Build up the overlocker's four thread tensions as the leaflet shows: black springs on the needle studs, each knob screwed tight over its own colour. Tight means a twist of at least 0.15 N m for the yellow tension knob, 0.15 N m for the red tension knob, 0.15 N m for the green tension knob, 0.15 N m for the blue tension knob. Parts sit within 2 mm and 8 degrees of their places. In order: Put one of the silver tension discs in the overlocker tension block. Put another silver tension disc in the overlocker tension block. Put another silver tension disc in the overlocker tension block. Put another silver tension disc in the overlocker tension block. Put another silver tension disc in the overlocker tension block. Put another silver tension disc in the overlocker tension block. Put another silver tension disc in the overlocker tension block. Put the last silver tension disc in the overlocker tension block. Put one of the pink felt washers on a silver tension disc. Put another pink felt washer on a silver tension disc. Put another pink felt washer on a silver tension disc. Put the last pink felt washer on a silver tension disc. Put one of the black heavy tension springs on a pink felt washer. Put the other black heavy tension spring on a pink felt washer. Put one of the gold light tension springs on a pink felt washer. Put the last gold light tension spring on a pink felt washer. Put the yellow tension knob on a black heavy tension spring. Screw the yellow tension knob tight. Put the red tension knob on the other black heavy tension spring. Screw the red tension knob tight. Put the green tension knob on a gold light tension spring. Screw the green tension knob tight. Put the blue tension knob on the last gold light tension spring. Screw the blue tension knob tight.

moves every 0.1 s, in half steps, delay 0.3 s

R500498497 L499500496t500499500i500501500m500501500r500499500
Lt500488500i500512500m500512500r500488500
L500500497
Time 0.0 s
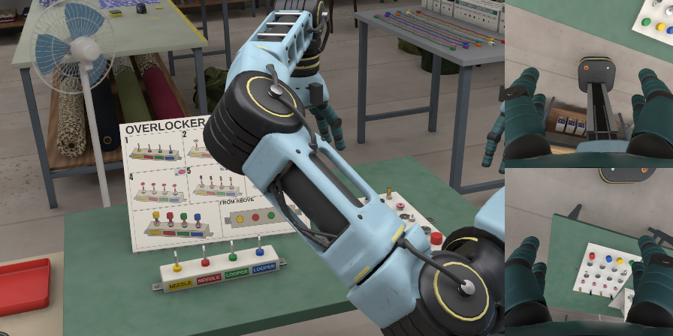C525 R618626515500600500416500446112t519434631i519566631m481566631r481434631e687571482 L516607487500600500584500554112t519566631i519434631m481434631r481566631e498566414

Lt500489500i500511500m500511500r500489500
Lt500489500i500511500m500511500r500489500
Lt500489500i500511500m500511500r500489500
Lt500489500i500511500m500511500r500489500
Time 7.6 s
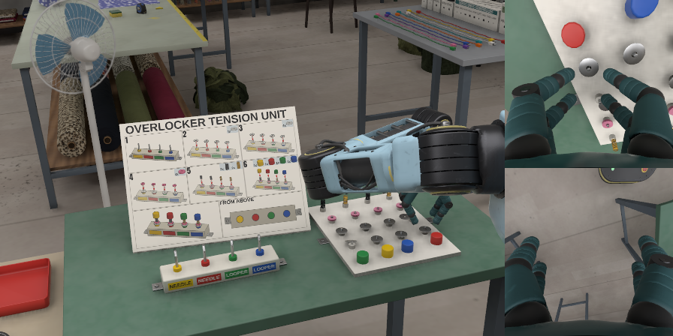C525 R708626538500600500400500502112t519434631i519566631m481566631r481434631e747571472 L589686562500600500400500504032t519524631i519476631m481476631r481524631e529632516

Lt500498500i500501500m500506500r500494500
Lt500499499m500506499r500494499
Li500501499m500506500r500494500
Lm500506500r500494500
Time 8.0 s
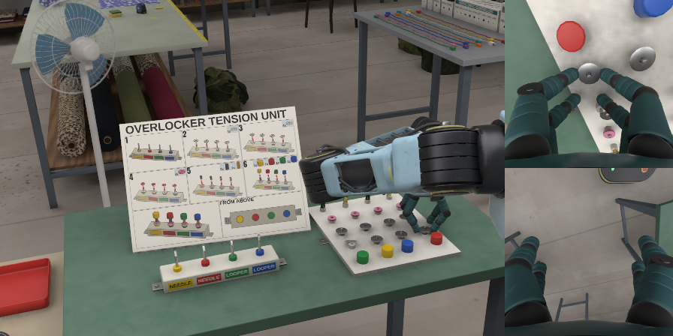C525 R708626537500600500400500502112t519434631i519566631m481566631r481434631e747571472 L590689562500600500400500504022t519519632i519481632m481484632r481516631e529633515

Lm500505500r500495500
Lm500506500r500495500
Li500503499m500502499r500498499
Lt500496498i500508497m500505497r500495497
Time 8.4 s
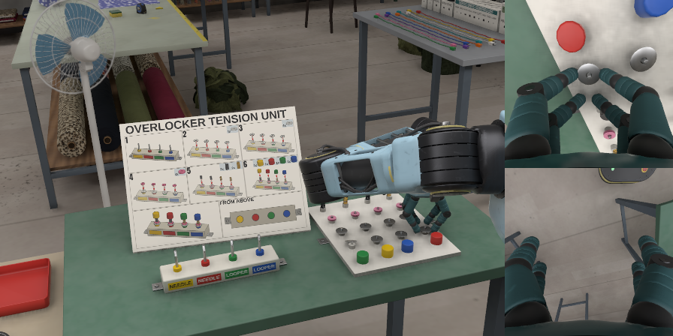C525 R708626538500600500400500502112t519434631i519566631m481566631r481434631e747571472 L590689562500600500400500504023t519519631i519480632m481490631r481510631e529633515

Lt500495499m500505497r500495497
Li500508498r500495498
L499496498
L499482498
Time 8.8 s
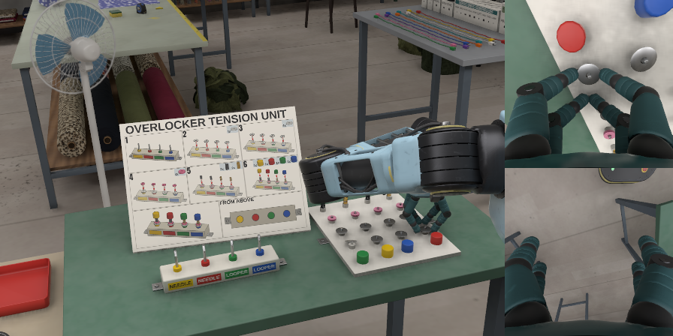C525 R708626538500600500400500502112t519434631i519566631m481566631r481434631e747571472 L590689562500600500400500504021t519519631i519481631m481493630r481507630e529633515

L495462496500502500500
L480440492500508500500
L459430487500516500500
L429440479500524500500
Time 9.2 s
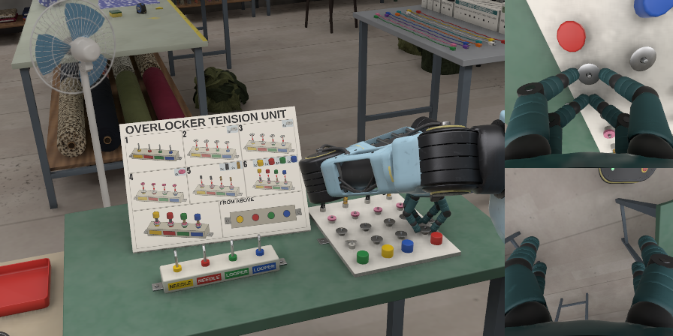C525 R708626538500600500400500502112t519434631i519566631m481566631r481434631e747571472 L589687562500600500400500504021t519519631i519481631m481494630r481506630e529632515

L405460471500532500500
L388476466498536501500
L383482465498536501500
L382482463498536501500
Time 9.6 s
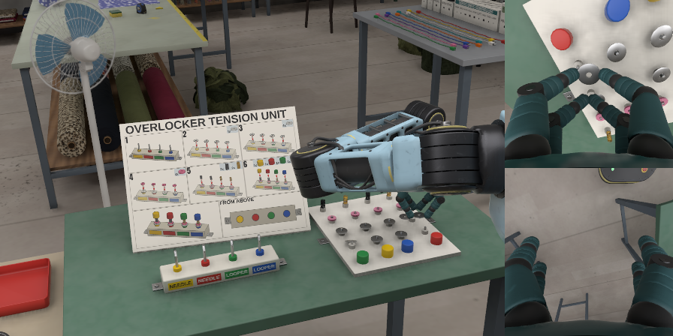C525 R708626538500600500400500502112t519434631i519566631m481566631r481434631e747571472 L581677560500600501401500514021t519519631i519481631m481494630r481506630e520626510

L383482465498536501500
L384482464498536501500
L384482464498536501500
L383482462498536501500
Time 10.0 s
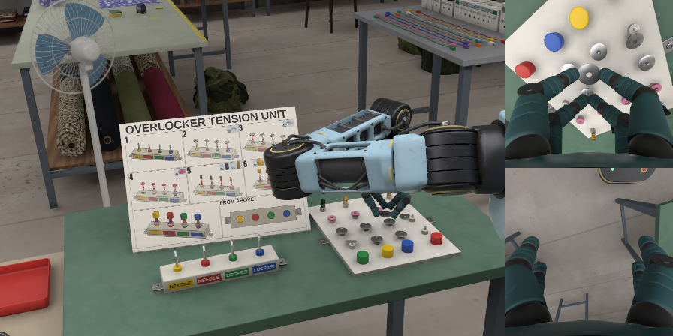C525 R708626538500600500400500502112t519434631i519566631m481566631r481434631e747571472 L561674554500600501406500535021t519519631i519481631m481494630r481506630e509619495

L383482462500538500500
L383482462501538502500
L383484462501536502500
L383488462500536503500
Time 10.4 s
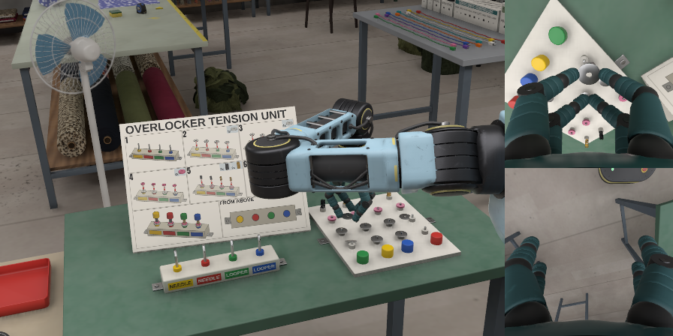C525 R708626538500600500400500502112t519434631i519566631m481566631r481434631e747571472 L540671548501600500417500555021t519519631i519481631m481494630r481506630e503609479

L382490463498536501500
L382494463498536501500e503472449
L383498462500536500500e505480458
L382500460501536502500
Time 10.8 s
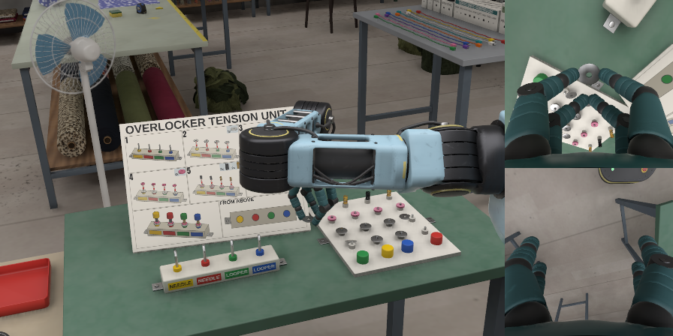C525 R708626537500600500400500502112t519434631i519566631m481566631r481434631e747571472 L517668541501600500434500575021t519519631i519481631m481494630r481506630e502600467

L382500460501536502500
L380498461500536503500
L382498460500536503500
L380500461500532503500
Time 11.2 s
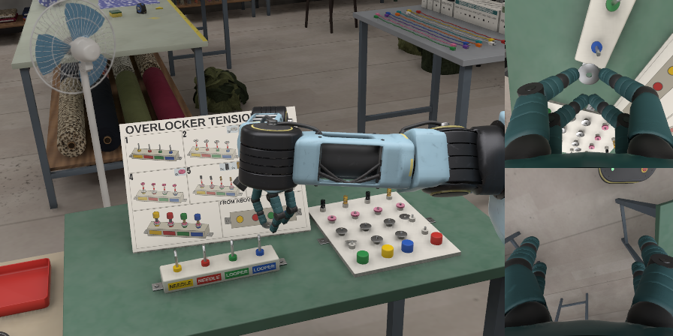C525 R708626537500600500400500502112t519434631i519566631m481566631r481434631e747571472 L498668535501600500449500586021t519519631i519481631m481494630r481506630e503596460

L380502461501526502500
L386502465501516502500
L392506468
L414510475
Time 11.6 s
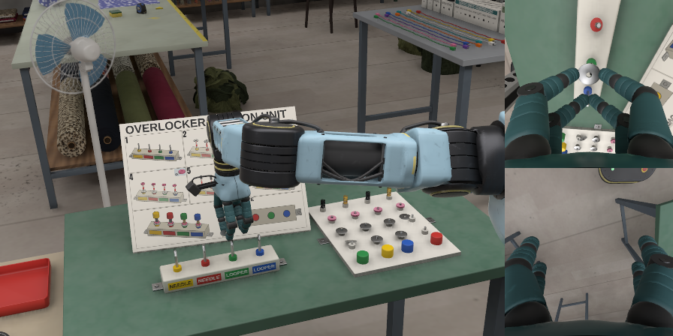C525 R708626538500600500400500502112t519434631i519566631m481566631r481434631e747571472 L477668528501600500468500595021t519519631i519481631m481494630r481506630e503596459

L439514482
L466512490
hold
hold
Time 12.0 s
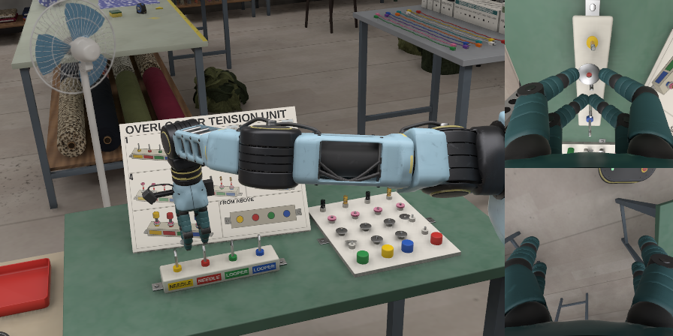C525 R708626538500600500400500502112t519434631i519566631m481566631r481434631e747571472 L459670523501600500473500596021t519519631i519481631m481494630r481506630e502599463

hold
hold
hold
L503498500
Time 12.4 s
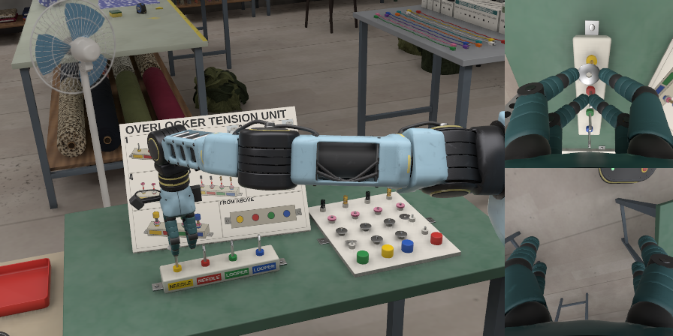C525 R708626537500600500400500502112t519434631i519566631m481566631r481434631e747571472 L456671523501600500473500596021t519519631i519481631m481494630r481506630e502599464

L504498499
hold
hold
hold
L501502502
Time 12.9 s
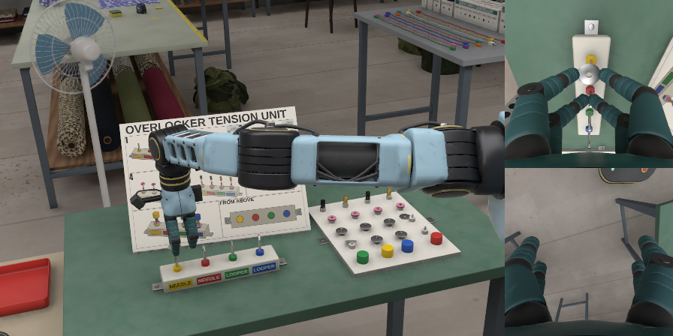C525 R708626538500600500400500502112t519434631i519566631m481566631r481434631e747571472 L456671523500600500473500596021t519519631i519481631m481494630r481506630e502599464

L501508504
L501510504
L501510502
L502510499
L503512498
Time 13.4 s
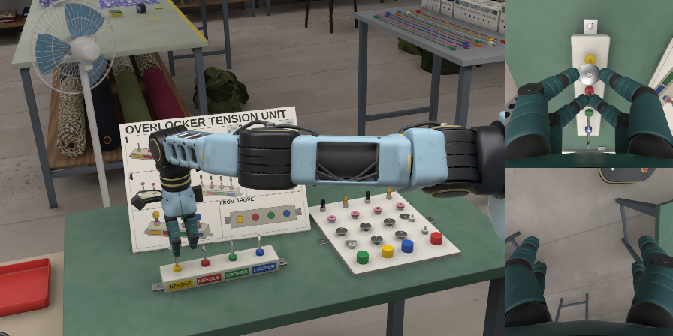C525 R708626538500600500400500502112t519434631i519566631m481566631r481434631e747571472 L456673524500600500473500596021t519519631i519481631m481494630r481506630e502600465

L503522498
L502534499
L502542499
L502542499t500496499i500505499m500503499r500497499
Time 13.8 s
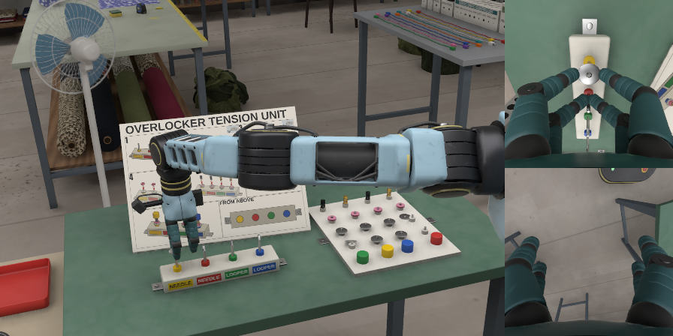C525 R708626537500600500400500502112t519434631i519566631m481566631r481434631e747571472 L456676524500600500473500596021t519519631i519481631m481494630r481506630e502600466

L502530496t500499500i500502500m500501500r500499500
L503516498t500501500i500499500m500499500r500501500
Lt500503500i500497500m500497500r500503500
L502500499t500505500i500495500m500495500r500505500
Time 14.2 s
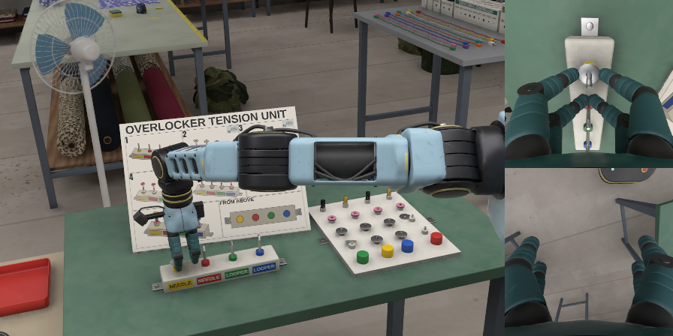C525 R708626538500600500400500502112t519434631i519566631m481566631r481434631e747571472 L456683524501600500473500596022t519519631i519481632m481493631r481507631e502602468

Lt500509499i500492499m500485500r500515500
Lt500504499i500496499m500486500r500514500
L500498497t500500499i500499499m500489500r500511500
Lt500497500m500494500r500506500
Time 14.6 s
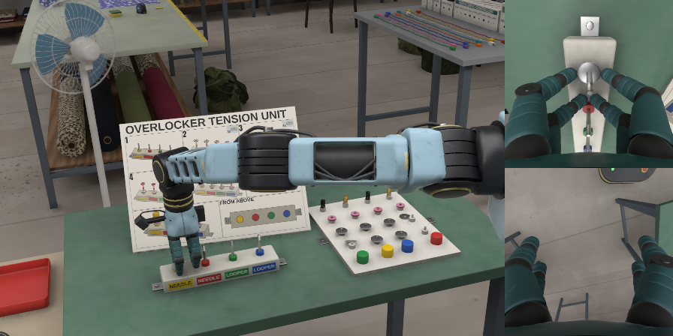C525 R708626537500600500400500502112t519434631i519566631m481566631r481434631e747571472 L456683524500600500473500596031t519524631i519476632m481488631r481512631e502603468

hold
L502498496
hold
hold
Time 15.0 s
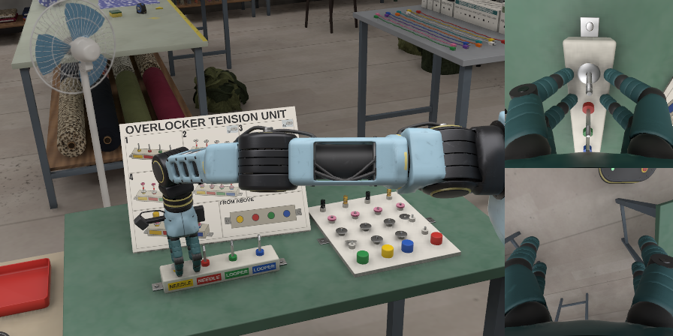C525 R708626537500600500400500502112t519434631i519566631m481566631r481434631e747571472 L456683524500600500473500596033t519524631i519475631m481476631r481524631e502603468

L500498497
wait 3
L503480498
L503460498
L503428498
L510408500e502486474
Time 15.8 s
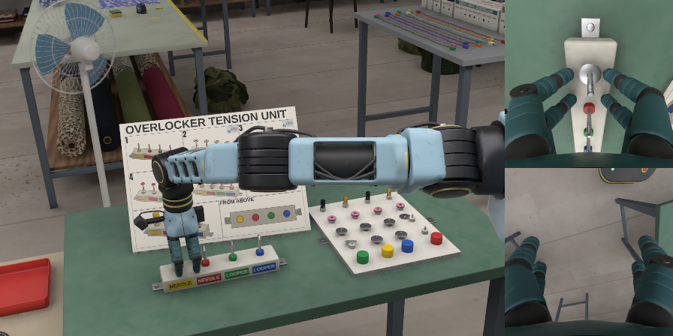C525 R708626538500600500400500502112t519434631i519566631m481566631r481434631e747571472 L456683523500600500473500596032t519524631i519475631m481476631r481524631e502602467

L540416509
L576440518500498500500
L605470524499494498500
L620488529499492498500
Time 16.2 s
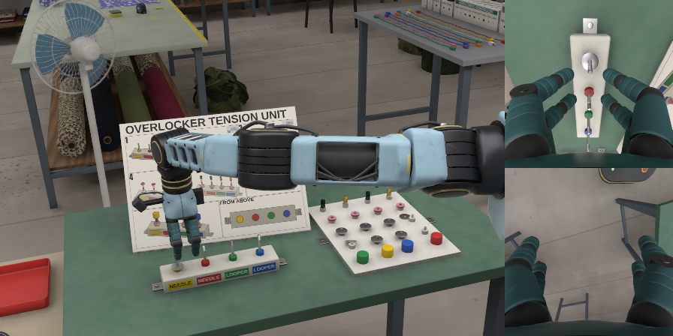C525 R708626537500600500400500502112t519434631i519566631m481566631r481434631e747571472 L460668524500600501473499596032t519524631i519475631m481476631r481524631e502599463

L627500531499490498500
L627504531499492498500
L627504531500492497500
L628504530500492497500
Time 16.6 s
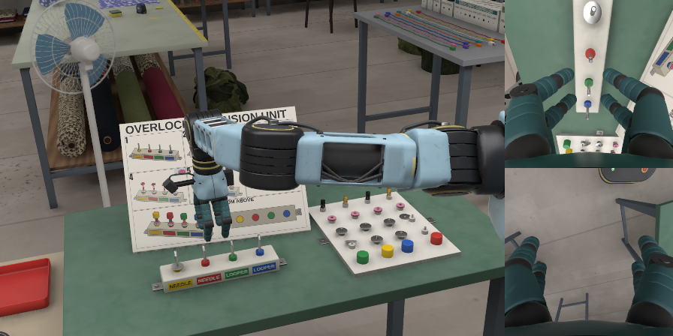C525 R708626538500600500400500502112t519434631i519566631m481566631r481434631e747571472 L477666529499600500469500595032t519524631i519475631m481476631r481524631e503596458

L629504532500490497500
L629506532500490497500
L627506531500490497500
L627508531500492497500
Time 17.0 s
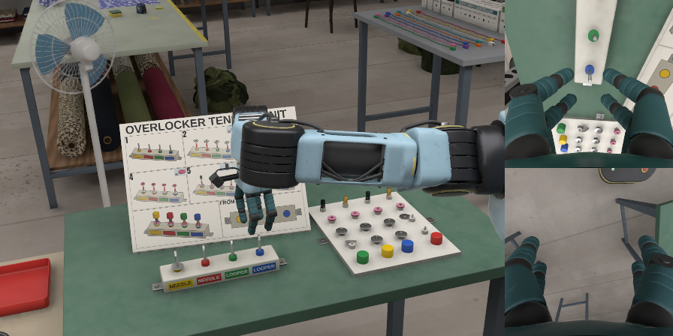C525 R708626537500600500400500502112t519434631i519566631m481566631r481434631e747571472 L499666535499600500464500593032t519524631i519475631m481476631r481524631e503596460

L625512530500492497500
L625516530500492500500
L624520531500490500500
L624522531502490499500
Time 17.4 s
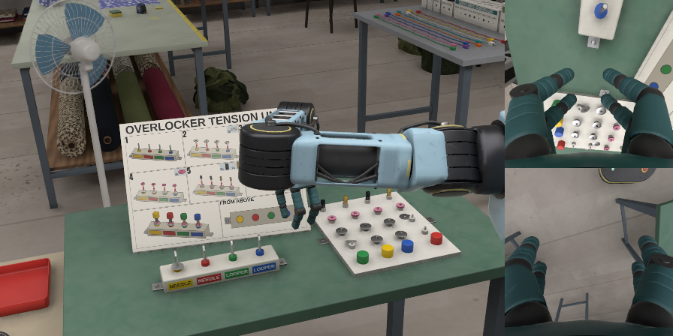C525 R708626538500600500400500502112t519434631i519566631m481566631r481434631e747571472 L524668541500600500458500591032t519524631i519475631m481476631r481524631e502600468

L621524530500490497500
L621524530500492497500e526556589
L623522529502492499500e535556592
L623522529502492499500
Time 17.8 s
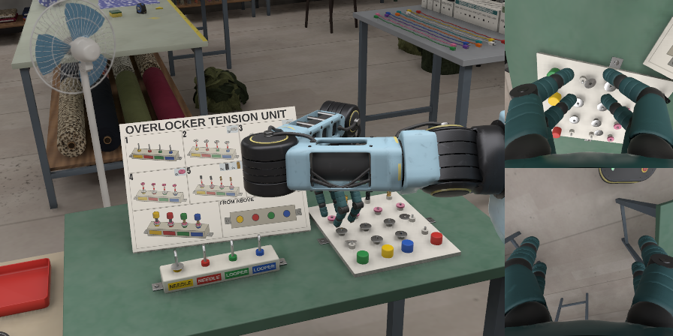C525 R708626538500600500400500502112t519434631i519566631m481566631r481434631e747571472 L546673547500600500452500588032t519524631i519475631m481476631r481524631e503611482

L620522529500492500500
L613522529500492500500
L594518522502492499500
L572514516502494499500
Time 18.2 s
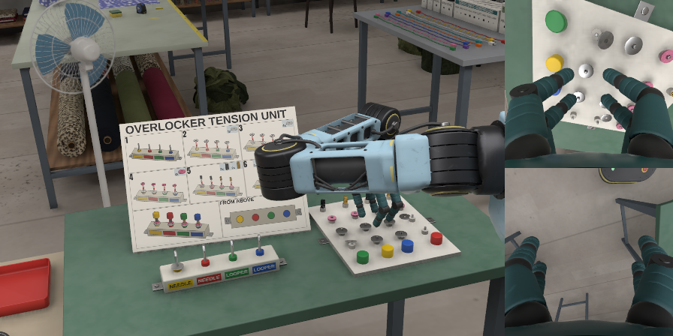C525 R708626538500600500400500502112t519434631i519566631m481566631r481434631e747571472 L565676552500600500448500586032t519524631i519475631m481476631r481524631e511621498

L541508506502496499500
hold
hold
hold
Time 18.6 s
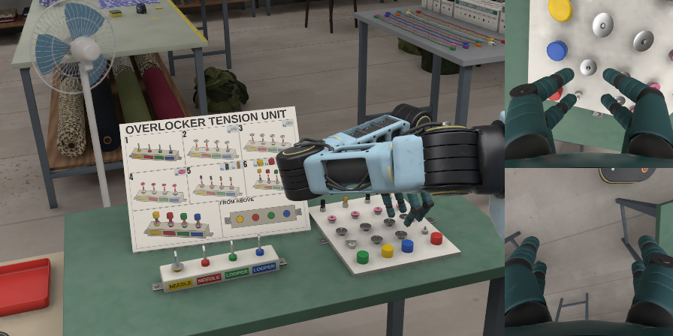C525 R708626538500600500400500502112t519434631i519566631m481566631r481434631e747571472 L579679556499600499445500584032t519524631i519475631m481476631r481524631e519627508

hold
hold
hold
L500500500
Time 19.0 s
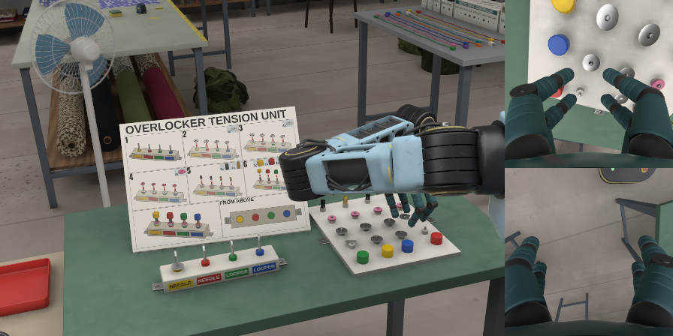C525 R708626538500600500400500502112t519434631i519566631m481566631r481434631e747571472 L579679556500600500445500583032t519524631i519475631m481476631r481524631e519627508

L498500501
hold
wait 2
L499514498
L497528500
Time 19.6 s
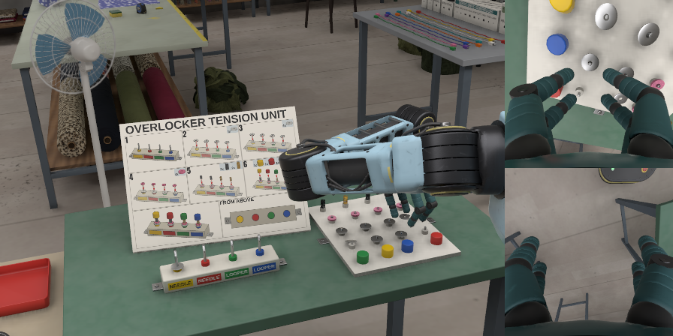C525 R708626538500600500400500502112t519434631i519566631m481566631r481434631e747571472 L579679556500600500445500583032t519524631i519475631m481476631r481524631e519627508

L497542500
L499546498t500496500i500504500m500504500r500495500
L499540498
L500528497t500496500m500504500
L499514498t500496500i500504500m500504500r500495500
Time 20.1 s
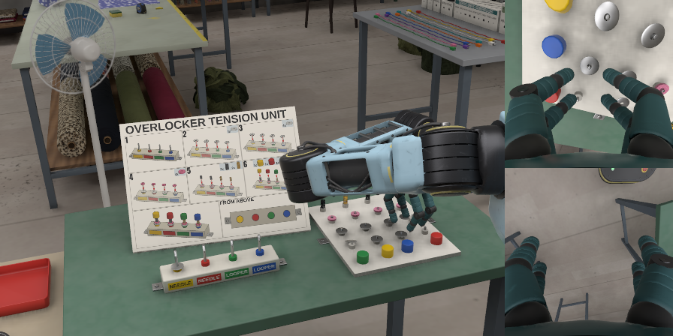C525 R708626538500600500400500502112t519434631i519566631m481566631r481434631e747571472 L579685557500600500445500583032t519524631i519475631m481476631r481524631e520629508

Lt500496500i500504500m500504500r500496500
Lt500498500m500504500r500496500
Lt500501500i500499500m500504500r500496500
Lm500504500r500496500
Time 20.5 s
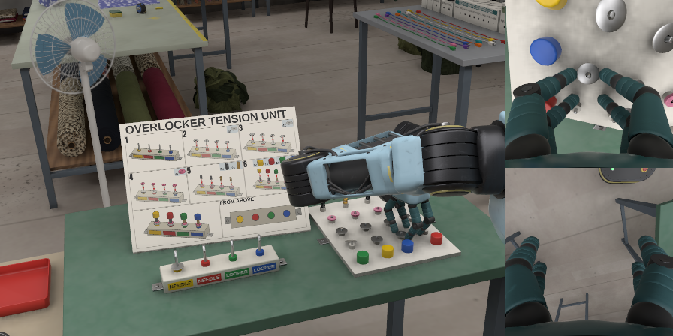C525 R708626538500600500400500502112t519434631i519566631m481566631r481434631e747571472 L579689556500600500445500583022t519518631i519480631m481482631r481517631e520630508

Lm500504500r500496500
Lm500504500r500496500
L500498497m500504500r500496500
Lm500504500r500496500
